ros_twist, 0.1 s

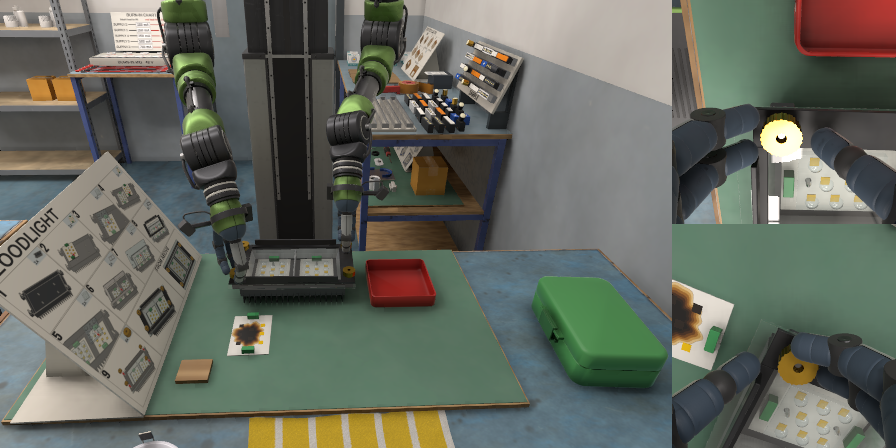R 494 -92 848, 1 -1 -100, -87 -49 0, 25, tips 0 -23 145, 12 13 143, -12 27 147. L 388 134 846, 0 1 -100, 100 -8 0, 30, tips 0 25 146, 12 -23 147, -12 -22 146. Base. Camera 1183 70 1347, -87 5 -50, 5 100 1

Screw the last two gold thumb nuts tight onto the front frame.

right_twist: {linear: {x: -0.006, y: 0.010, z: 0.063}, angular: {x: 0.00, y: 0.00, z: 0.00}}
right_gripper: {position: 0.036}
right_thumb: {thumb_x: 0.000, thumb_y: 0.000, thumb_z: 0.000}
right_index: {index_x: 0.000, index_y: 0.020, index_z: 0.012}
right_middle: {middle_x: 0.000, middle_y: 0.000, middle_z: 0.000}
left_twist: {linear: {x: -0.007, y: 0.006, z: 0.054}, angular: {x: 0.00, y: 0.00, z: 0.00}}
left_gripper: {position: 0.029}
left_thumb: {thumb_x: 0.000, thumb_y: -0.009, thumb_z: -0.003}
left_index: {index_x: 0.000, index_y: 0.000, index_z: 0.000}
left_middle: {middle_x: 0.000, middle_y: 0.000, middle_z: 0.000}
cmd_vel: {linear: {x: 0.000, y: 0.000}, angular: {z: 0.00}}
